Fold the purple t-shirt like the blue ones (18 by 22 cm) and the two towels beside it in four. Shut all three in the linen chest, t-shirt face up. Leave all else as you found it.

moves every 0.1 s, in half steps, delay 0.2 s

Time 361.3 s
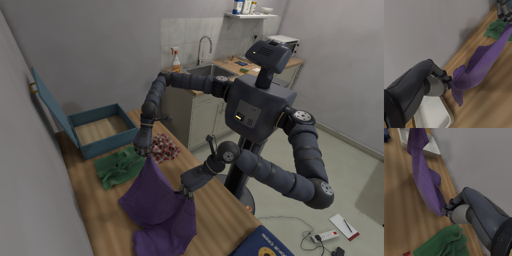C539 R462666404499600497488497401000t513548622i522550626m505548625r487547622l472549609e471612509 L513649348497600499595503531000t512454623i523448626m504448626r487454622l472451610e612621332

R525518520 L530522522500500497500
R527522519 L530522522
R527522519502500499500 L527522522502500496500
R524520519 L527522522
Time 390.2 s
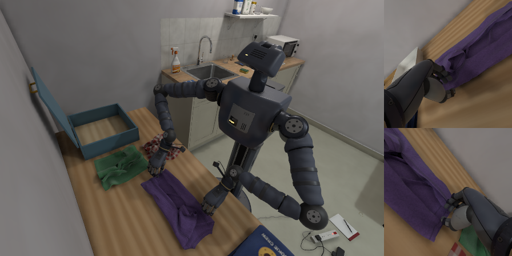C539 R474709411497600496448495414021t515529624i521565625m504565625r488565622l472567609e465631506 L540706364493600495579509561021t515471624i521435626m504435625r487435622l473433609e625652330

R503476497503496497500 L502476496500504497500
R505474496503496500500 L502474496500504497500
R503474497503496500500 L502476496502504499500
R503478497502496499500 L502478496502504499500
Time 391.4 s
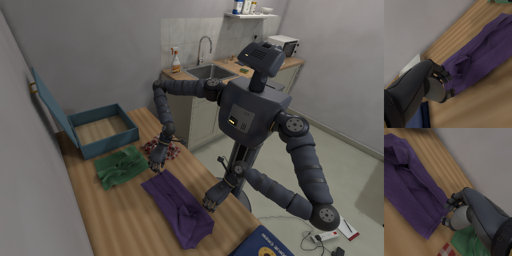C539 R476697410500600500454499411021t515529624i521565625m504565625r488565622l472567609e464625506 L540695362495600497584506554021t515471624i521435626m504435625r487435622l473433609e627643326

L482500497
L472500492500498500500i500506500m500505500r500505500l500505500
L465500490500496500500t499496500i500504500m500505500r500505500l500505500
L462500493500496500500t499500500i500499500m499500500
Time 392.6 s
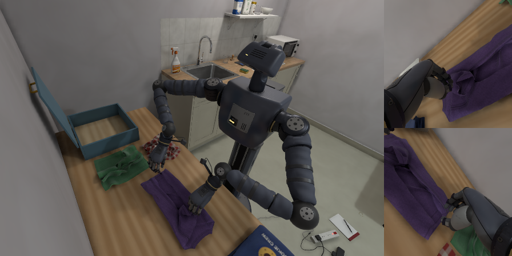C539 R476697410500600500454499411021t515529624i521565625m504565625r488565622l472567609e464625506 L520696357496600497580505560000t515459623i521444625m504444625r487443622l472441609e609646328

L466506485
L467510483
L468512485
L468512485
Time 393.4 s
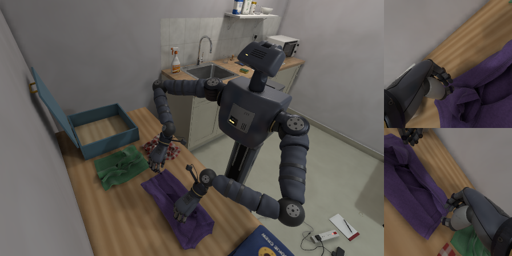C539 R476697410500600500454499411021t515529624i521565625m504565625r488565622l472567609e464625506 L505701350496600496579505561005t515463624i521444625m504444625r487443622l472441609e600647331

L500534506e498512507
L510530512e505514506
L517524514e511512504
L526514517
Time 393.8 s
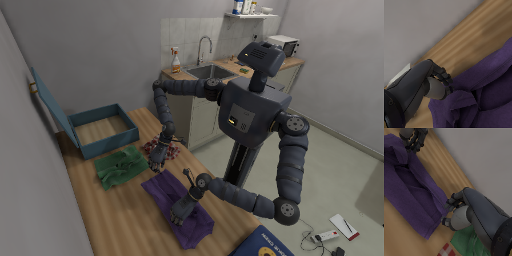C539 R476697410500600500454499411021t515529624i521565625m504565625r488565622l472567609e464625506 L504708351496600496579505561005t515463624i521444625m504444625r487443622l472441609e599650332

L530504522
L531502523
L532502525
L531502523
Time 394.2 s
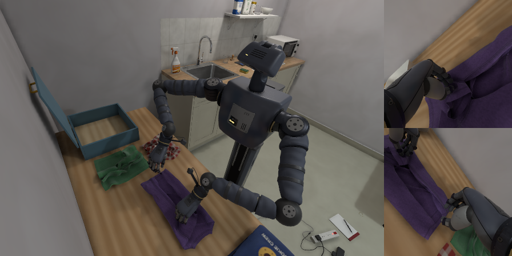C539 R476697410500600500454499411021t515529624i521565625m504565625r488565622l472567609e464625506 L510710355496600496579506561005t515463624i521444625m504444625r487443622l472441609e602652332

L531502523
L531500523e514502498
L531500523e513500497
L531502523
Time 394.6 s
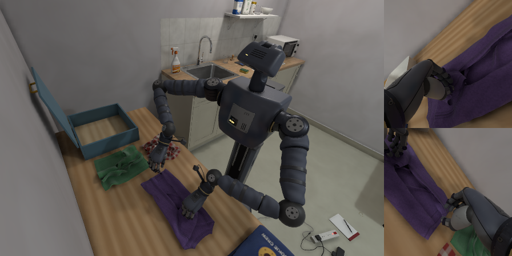C539 R476697410500600500454499411021t515529624i521565625m504565625r488565622l472567609e464625506 L517710360496600496579506561005t515463624i521444625m504444625r487443622l472441609e606654333

L530502522
L530500519
L526496515500504500500
L520486504500510500500
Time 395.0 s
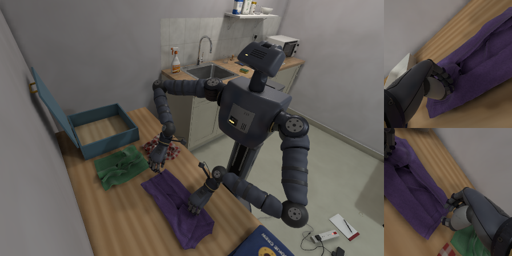C539 R476697410500600500454499411021t515529624i521565625m504565625r488565622l472567609e464625506 L524710365496600496579506561005t515463624i521444625m504444625r487443622l472441609e610655333

L512474492500516500500
L505466488502516499500
L504466486502512499500
L504468486500510500500e512470484
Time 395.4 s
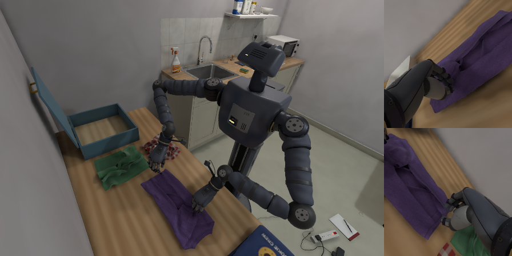C539 R476697410500600500454499411021t515529624i521565625m504565625r488565622l472567609e464625506 L527706365495600496584506554005t515463624i521444625m504444625r487443622l472441609e614653331

L502472487500508500500e511472485
L501480492500506500500
L500486494500504500500
hold
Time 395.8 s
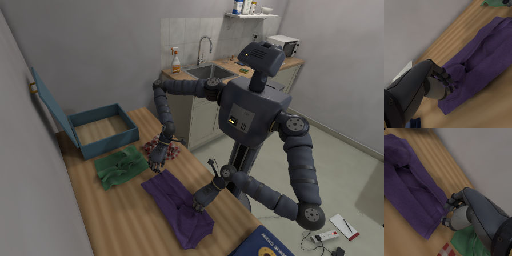C539 R476697410500600500454499411021t515529624i521565625m504565625r488565622l472567609e464625506 L528699362495600497588505547005t515463624i521444625m504444625r487443622l472441609e617646327

L500498497
hold
L500500500
R501500502500498500500t500495500i500505500m500505500r500505500l500505500 L500500500500502500500t500505500i500495500m500495500r500495500l500495500
R506498500500494500500t500492500i500507500m500508500r500508500l500508500 L498496489500508500500t500513500i500487500m500486500r500491500l500491500
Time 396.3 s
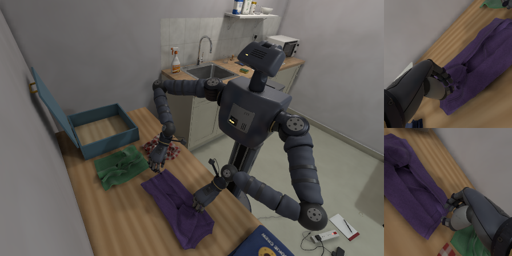C539 R476697410500600500454499411021t515529624i521565625m504565625r488565622l472567609e464625506 L528698362495600497588505547005t515463624i521444625m504444625r487443622l472441609e617645326

R511494498500490500500 L496494471500514500500t500515500i500485500m500485500r500486500l500486500
R519490494500482500500 L493492458500524503500m500489500
R525490492500476500500 L492490448500534503500m500495500r500492500l500492500
R528490489500476500500 L491490447501536502500
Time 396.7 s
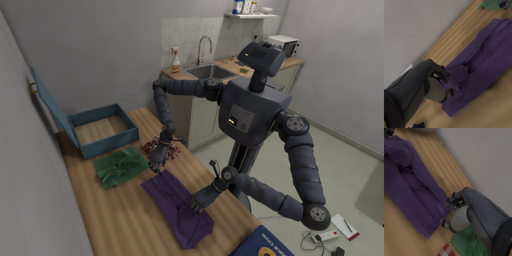C539 R477696410500600500458499409034t515522624i521571625m504571625r488572622l472574609e464625506 L527698359495600497591505541026t515473624i521433625m504433625r487435622l472433609e620642325

R531490487500474500500 L490490448500536503500
R532492482502474499500 L488492452500536503500
R533494480500474500500e492490475 L489494457500536503500e501456489
R533496480500476500500 L490494461500536503500
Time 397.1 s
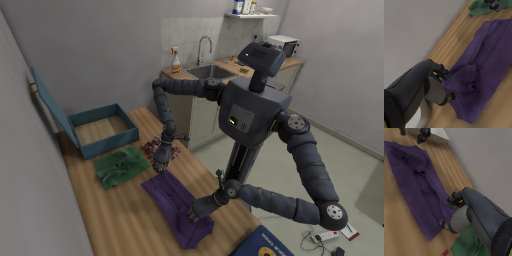C539 R483694408499600500476499403036t515521624i521572625m504573625r488573622l472575609e463624505 L525696348493600499598507516036t515479624i521428625m504428625r487427622l472425609e626634322

R534496478500476500500 L488496465500534503500
R537498476502474499500 L487500469501534502500
R539500472502474499500 L485502471501536502500
R542500466503476500500 L484502472500536503500
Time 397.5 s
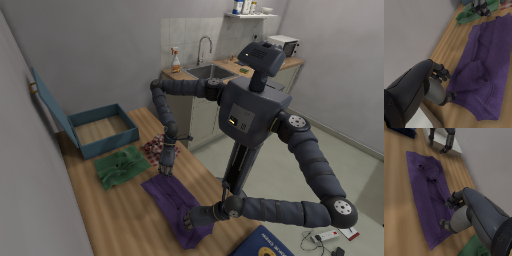C539 R492693402499600500498500400036t515521624i521572625m504573625r488573622l472575609e461622496 L522695338491600501599509486036t515479624i521428625m504428625r487427622l472425609e624624320

R547500462503476500500 L485504473500536503500
R550500460501476502500e496496432 L486506475501536502500
R551500458501476502500 L486506478501536502500
R550500457503476500500 L486506481500536503500
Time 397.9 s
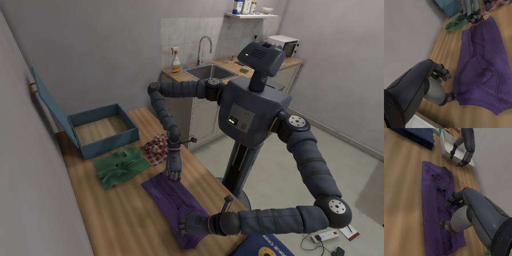C539 R500693396500600502515502401036t515521624i521572625m504573625r488573622l472575609e460622487 L519695332490599504592510463036t515479624i521428625m504428625r487427622l472425609e620626320

R547498454503476500500 L488508484500536503500
R547498454502476499500 L491508487501536502500
R549500452502478499500 L494508490501534502500e455510510
R546500452501480502500 L495508494500526503500e463502506
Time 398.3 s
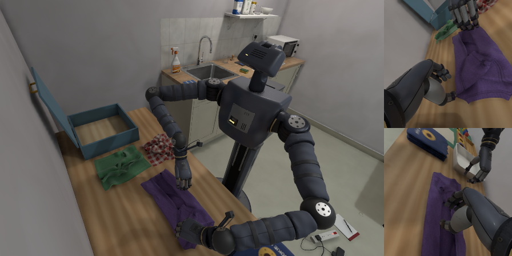C539 R511693386498600504533504406036t515521624i521572625m504573625r488573622l472575609e461621471 L516697328490599507579512439036t515479624i521428625m504428625r487427622l472425609e612632322

R543500452503484503500 L496508498500518503500e473504505
R545502451503488503500 L498508501500510500500e487508506
R545506451501490502500 L498510504e493508504
R542510451503492500500 L497510505
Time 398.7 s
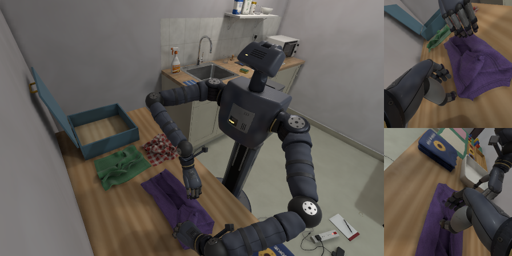C539 R521693375497600505547506412036t515521624i521572625m504573625r488573622l472575609e465621455 L515699326490599510564514425036t515479624i521428625m504428625r487427622l472425609e604634324

R542514451504494502500e536504435 L497510505
R542518451503492503500 L497512505
R540520452501492502500 L497516505
R539526453501492502500 L495518504
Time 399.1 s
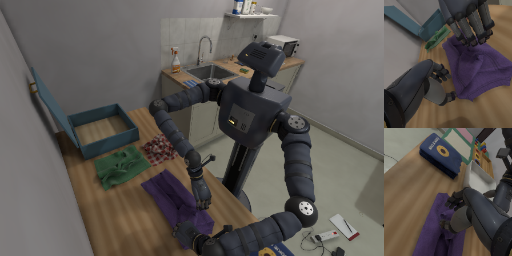C539 R532696363495600508554510416036t515521624i521572625m504573625r488573622l472575609e474623436 L514701328491599510563514424036t515479624i521428625m504428625r487427622l472425609e603636325

R534532457503494503500 L497522503
R526538469501496502500 L498524501
R516540478 L500524500
R509534487 L501518502
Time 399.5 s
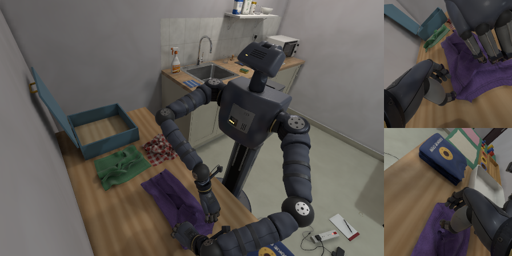C539 R540702354493599510558512419036t515521624i521572625m504573625r488573622l472575609e482627428 L513705328491599510563514424036t515479624i521428625m504428625r487427622l472425609e601638326

R505524493e513510491 L498512501
R503512497 L500506500
hold
hold
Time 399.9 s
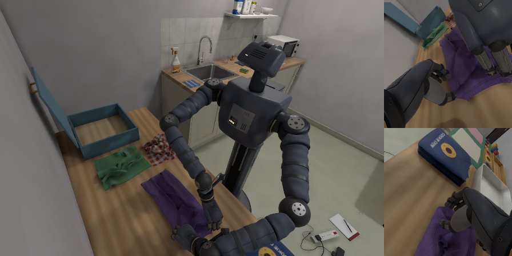C539 R542709350493599510558512420036t515521624i521572625m504573625r488573622l472575609e487631424 L513709328491599510563514424036t515479624i521428625m504428625r487427622l472425609e600640327

hold
R498508501 L500508500
R498516501 L500518500
R500520500 L502522499
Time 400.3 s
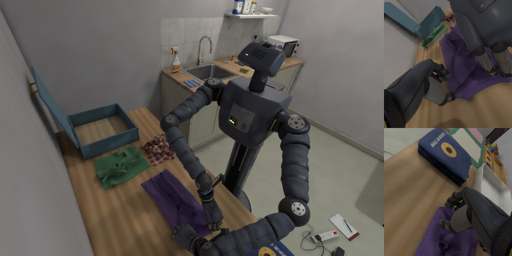C539 R543710350493599509558512420036t515521624i521572625m504573625r488573622l472575609e487632425 L513710328491599510563514424036t515479624i521428625m504428625r487427622l472425609e600640327

R500522500 L500520497
R498522501 L500520497
R500518503 L502518499
R500512503 L500512500
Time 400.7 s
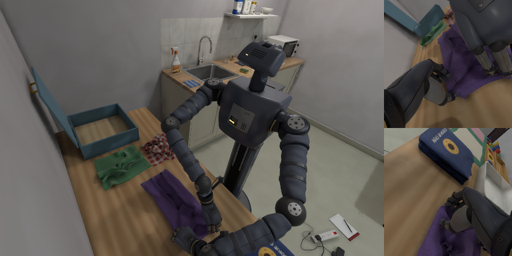C539 R542715350493599510558512420036t515521624i521572625m504573625r488573622l472575609e488635425 L513715328491599510563514424036t515479624i521428625m504428625r487427622l472425609e598643329

R500504500
hold
hold
Rt500506500i500497500m500496500r500494500l500495500 Lt499496500i500504500m500505500r500505500l500505500
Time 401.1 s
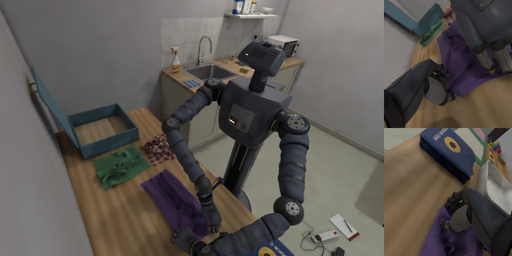C539 R543716350493599509558512420036t515521624i521572625m504572625r488573622l472575609e488636425 L513716327491599510563514424036t516479624i521428625m504428625r487427622l472425609e598644329

hold
Ri500497500r500494500l500495500 Li500504500r500505500l500505500
Rt500505500i500497500m500496500r500494500l500495500 Lt500497500i500504500m500505500r500505500l500505500
Ri500497501m500496501r500494500l500495500 Lt500497500i500504500m500505500r500505500l500505500
Rt500504500i500497501r500494500l500495500 Li500505500r500505500l500505500
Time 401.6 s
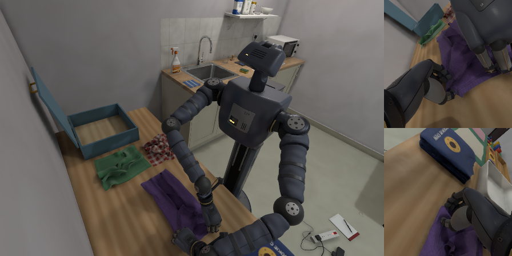C539 R542716350493599509558512420026t515527624i521569625m504568625r488566622l472569609e488636425 L513716327491599510563513424027t515474624i521432625m504433625r487433622l472431609e598644329

Rt500504500i500496500m500496500r500494500l500495500 Lt500497500i500505500m500505500r500505500l501505500
Rt500504500i500493500m500495500r500494500l500495500 Lt500497501i500505500m500505500r500505500l501505500
Rt500505500i500493500m500495500r500494500l501495500 Li500505500m500505500r500505500l500505500
Rt500505500i500494500m500495500r500494500l501495500 Lt500496500i500505500m500505500r500505500l500505500
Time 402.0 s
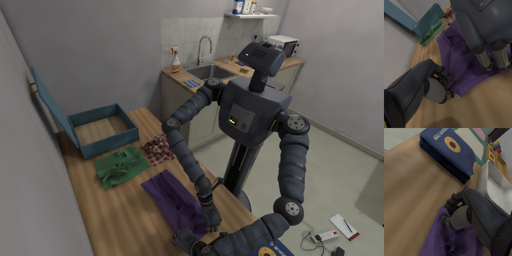C539 R542716350493599509558512420018t515531624i521565626m504563625r488559622l472563609e488636425 L513716327491599510563514424019t515472624i521437625m504438625r487438622l472437609e598644329

Rt500505500i500493500m500495500r500494500l500495500 Lt500495500i500505500m500505500r500505500l500505500
Rt500506500i500493500m500495500r500494499l500495500 Lt500494500i500506500m500506500r500505500l500505500
Rt500506500i500493500m500495500r500494499l500495500 Lt500495500i500506500m500506500r500506500l500505500
Rt501507500i500492499m500494500l500495500 Lt500494500i500506500m500506500r500506500l500505500
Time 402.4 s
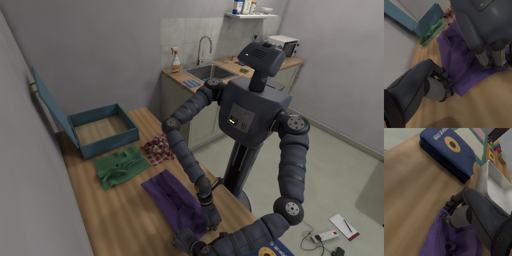C539 R542716350493599509558512420006t514535625i521557626m504557626r488551622l472556609e488636425 L513716328491599510563514424009t515467625i521443626m504444626r487445622l472444609e598644329

Rt501509499i500491498m500494500l500495500 Lt500493500i500507499m500506500r500506500l500506500
Rt500505499m500493499l500495500 Lt500493499i500507498m500507499
Rt501509497m500497498 Lt500492499
Rt503527490i498486495m501492496 Lt501482494i499510496m500506496
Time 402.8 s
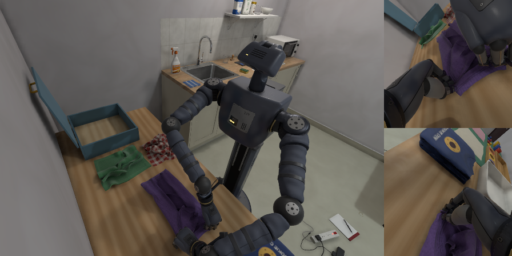C539 R542716350493599509558512420001t515536626i521552626m504553627r488547621l472550609e488636425 L513716328491599510563514424001t515465626i521448626m504448627r487452622l472450609e598644329

Rt505542479i497478490m501489493 Lt504466485i498518492m501510494
Rt507550471i497473486m501486492 Lt506454473i497526487m502514492
Lt506454472i497527486
Lm502512493
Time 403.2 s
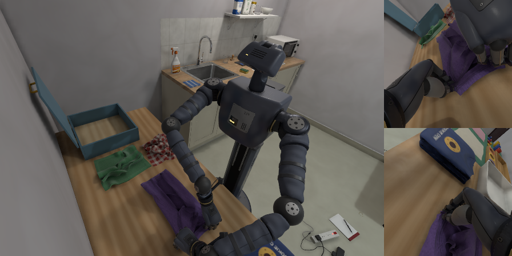C539 R542716350493599509558512420000t514537626i521551626m503552626r488547621l472548609e488636425 L513716328491599510563514424000t515462625i521448626m504451625r487453622l472451609e598644329

Lt507454472i497528485
Lt506453472m503511493
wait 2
R497496503 L498496501
R495490504499500498500 L497490503
R494482505497500497500 L495482504
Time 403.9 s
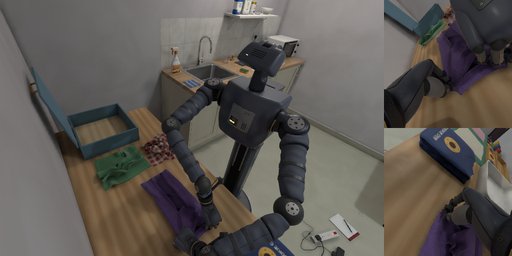C539 R542716350493599509558512420000t513539625i521551626m509553626r488547621l472548609e488636425 L513716328491599510563514424000t515462625i521449626m503454625r487453622l472451609e598644329

R494474508497500497500 L494474508499500498500e505480490
R492470509496500498500 L492468509e504476489
R492470509495500497500 L492468509499500498500
R494468508496500495500e481480514 L494470508499500498500
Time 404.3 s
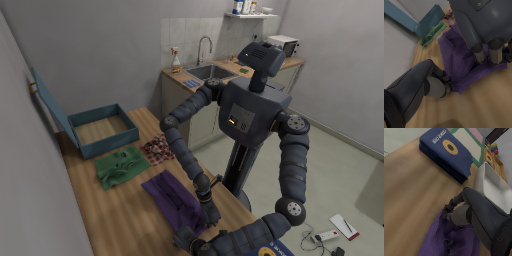C539 R541712352494600508558510419000t513539625i521551626m509553626r488547621l472548609e485634427 L513712329491599510563513424000t516462625i521449626m503454624r487453622l472451609e599641328

R494470508497500497500 L494472508499500498500
R494474508497500497500t509546472 L494474508499500498500
R492478507497500497500 L495476507
R495484507 L497482505499500498500
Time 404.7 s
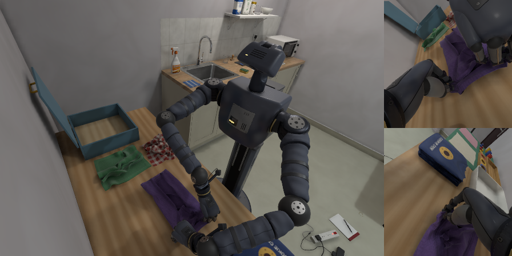C539 R540705353496600505559506419000t513539625i521551626m509553626r488547621l472548609e481630430 L511706330492599509563512424000t516462625i522449626m503454624r487453622l472451609e599637326

R497488503499500498500 L498488504
L497494503
R500498500
hold
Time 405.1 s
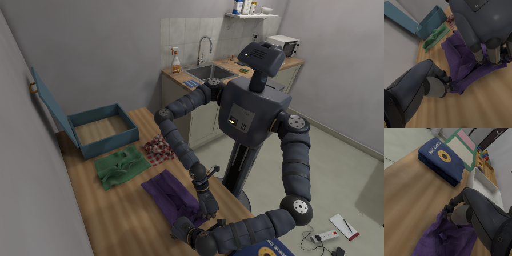C539 R538702354498600503559504419000t513539625i521551626m509553626r488547621l472548609e478629432 L510702332493599508564510424000t516462625i522449626m503454624r487453622l472451609e599635325

hold
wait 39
R495492507497500500500 L495492507
R491482513496500498500 L491482513497500500500
R483474520495500497500 L484474522
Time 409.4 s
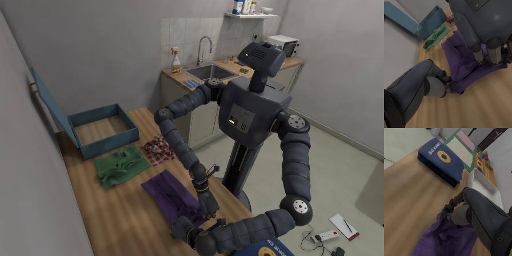C539 R538701354498600503559503419000t512540625i522551626m509553626r488547621l472548609e478628432 L510702332493599508564510424000t516462625i522449626m503454624r487453622l472451609e599635326

R478470527495498497500 L480470528497500497500
R477470531496498495500 L477470531497500497500
R477472531495498494500 L474470531497500497500e477478501
R474474531493498495500 L475474532497500497500e477474501
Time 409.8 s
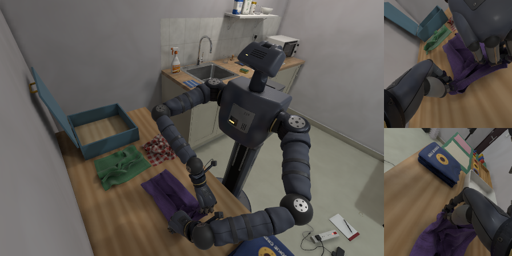C539 R535695359500600498559499420000t512540625i522551626m509553626r488547621l472548609e472626441 L506695337495600506564508423000t516462625i522449626m503454624r487453622l472451609e596632325

R472476532493498495500e476484545 L473476534496500498500
R472480535496498495500 L472480535
R470484536496500495500 L470482536497500497500
R470486536495500497500 L470484536496500495500
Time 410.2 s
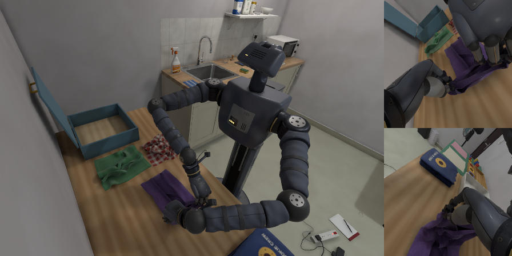C539 R529690365504600494560493420000t512540625i522551626m509553626r488547621l472548609e467623449 L501691343496600504564505423000t516462625i522449626m503454624r487453622l472451609e592628326

R470486536495498497500 L472486538
R470488536495498494500 L472486538496500498500
R470490536496498495500 L470488536496500498500
R473492534497500497500 L473492534497500497500
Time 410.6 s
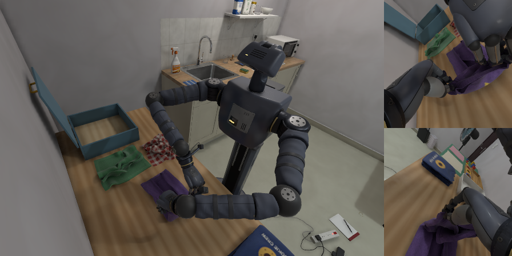C539 R523687373507599490560488421000t512540625i522551626m509553626r488547621l472548609e463622461 L494687351498600502564502423000t516462625i522448626m503454624r487453622l472451609e586625328

R478494530497500497500e493496543 L477494528
R483498523497498497500e496496530 L481496521497500500500
R489500515 L489498515
R495500507 L495498507
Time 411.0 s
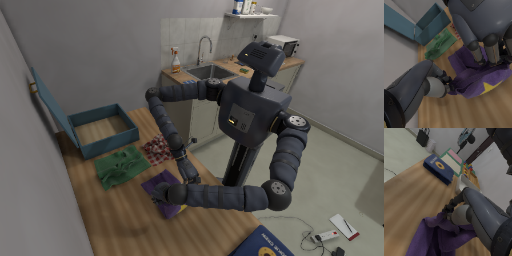C539 R516685381510599487561483422000t512540625i522551626m509553626r488547621l472548609e460621474 L488685359501600499564499423000t516462625i522448626m503454624r487453622l472451609e578624332

L498500501
R500500500 L500500500
hold
hold
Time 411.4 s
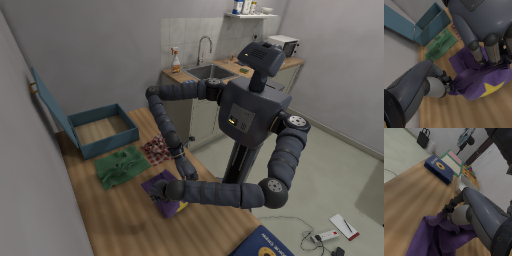C539 R515685382510599487561483423000t512540625i522551626m509553626r488547621l472548609e460621475 L487685360500600498564498423000t516462625i522448626m503454624r487453622l472451609e577623332

R502500499 L503500497500498500500 B500500499
R503500497 L505500496 B500500497
R505500496 L506500495 B500500493
R505500496499498498500 L505500493499498498500 B500500489
R506500495 L506500492 B500500486
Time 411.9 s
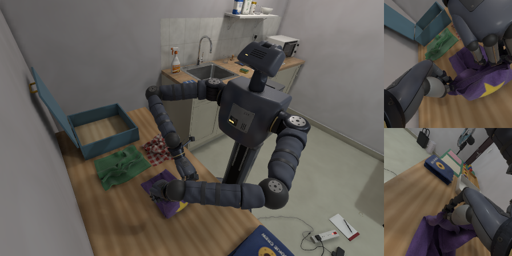C539 R515685382510599487561483422000t512540625i522551626m509553626r488547621l472548609e460621475 L487685360500600498564499423000t516462625i522448626m503454624r487453622l472451609e577623332

R508500491500496500500 L509498489500496500500e513492491 B500500484
R511498488500494500500 L515498484e521492487 B500500482
R515498484500494500500 L520500477500494500500e524492485 B500500480
R518500481500494500500 L523500475502494499500 B500500479
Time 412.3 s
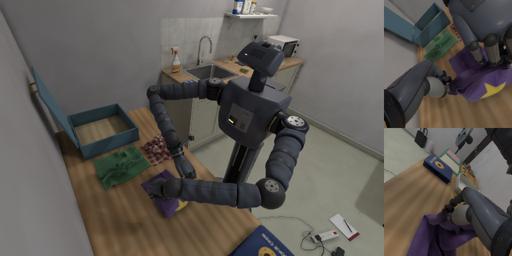C539 R514685384511598486559482421000t512540625i522551626m509553626r488547621l472548609e462622479 L485685363501600498563498422000t516462625i522448626m503454624r487453622l472451609e573622331

R517500480498494501500 L523498472502494499500 B500500479
R519500479500492500500 L523500472500492500500 B500500479
R519498479500492500500 L525500471500492500500 B500500479
R519498479500492500500 L526500469500492500500 B500500479
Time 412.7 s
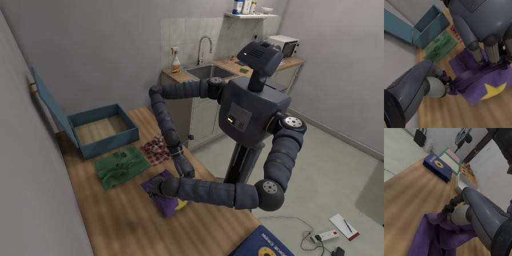C539 R513685385510598486558482420000t512540625i522551626m509553626r488547621l472548609e464623482 L484685364501600499561498421000t516462625i522448626m503454624r487453622l472451609e571622328

R519500479500492500500 L526500472500492500500 B500500481
R519500479500492500500 L525500473500492500500 B500500483
R517500480500494500500 L522500473500494500500 B500500485
R517500483500494500500 L520500475500494500500 B500500488
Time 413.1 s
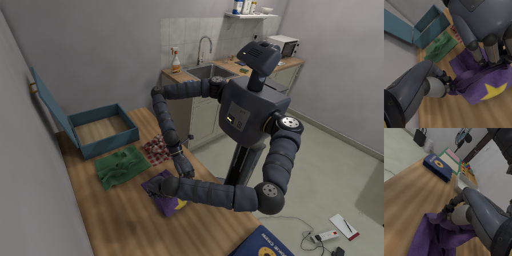C539 R513685385510598486558483420000t512540625i522551626m509553626r488547621l472548609e466624483 L484685364501600499561498421000t516462625i522448626m503454624r487453622l472451609e571622326

R514500485500494500500 L519500479499494498500e519490489 B500500491
R512500487 L515500484500496500500e518490490 B500500494
R509500489498496501500 L512498487500496500500
R506500492 L509498489
